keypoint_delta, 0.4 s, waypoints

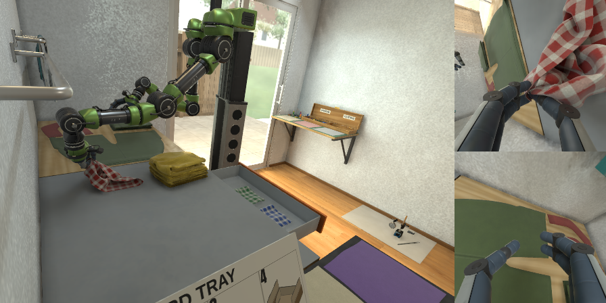R -619 362 1375, -77 57 -29, -60 -47 64, 32, tips 0 -25 146, 12 24 147, -12 24 147. L -519 454 904, -10 65 75, 7 76 -65, 0, tips 0 7 146, 12 -7 147, -12 -5 147. Base. Camera 1382, 4 36 93, 99 -12 0

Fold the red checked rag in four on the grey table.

R500500500498497503503502497t500500500i500500500m500500500 L530485490464469519462465513t500467478i500527485m500525486 B500500500
